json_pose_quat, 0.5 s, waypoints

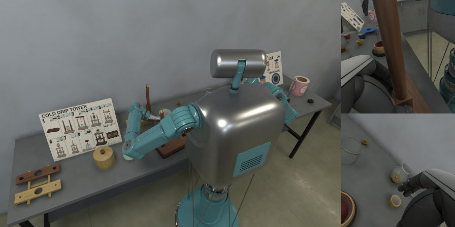R 361 -309 212, -2 0 -100, 100 0 -2, 96, tips 15 -12 123, 21 106 124, 4 106 125. L 324 220 145, -54 -9 -84, -17 99 0, 21, tips 16 -27 124, 21 -62 126, 4 -63 126. Base. Camera -531 572 1104, 68 -32 -65, -41 -91 2
{"right": {"position": [0.361, -0.309, 0.212], "rotation": [0.009, -0.707, -0.707, 0.006], "gripper": 0.096, "thumb": [0.015, -0.012, 0.123], "index": [0.021, 0.106, 0.124], "middle": [0.004, 0.106, 0.125]}, "left": {"position": [0.324, 0.220, 0.145], "rotation": [0.284, 0.081, -0.955, 0.023], "gripper": 0.021, "thumb": [0.016, -0.027, 0.124], "index": [0.021, -0.062, 0.126], "middle": [0.004, -0.063, 0.126]}, "base": [0.000, 0.000, 0.000]}

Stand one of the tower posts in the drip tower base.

{"left": {"position": [0.324, 0.220, 0.134], "rotation": [0.285, 0.086, -0.955, 0.021], "gripper": 0.006, "thumb": [0.016, -0.043, 0.120], "index": [0.020, -0.052, 0.123], "middle": [0.004, -0.056, 0.123]}}
